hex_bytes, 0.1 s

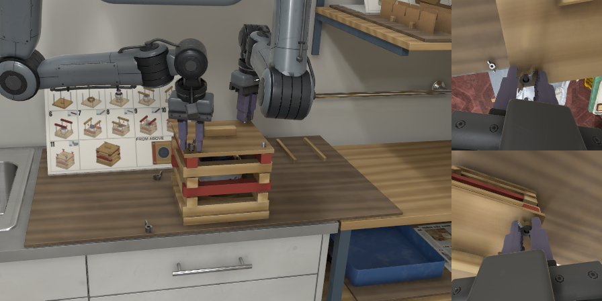R 70 463 1380, -6 100 7, 75 0 66, 15. L -60 464 1167, 1 98 17, 99 0 -10, 26. Base. Camera 680, 2 38 92, 100 -4 0

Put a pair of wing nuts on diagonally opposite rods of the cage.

8008008008008008008898027F5804800800800886800800800
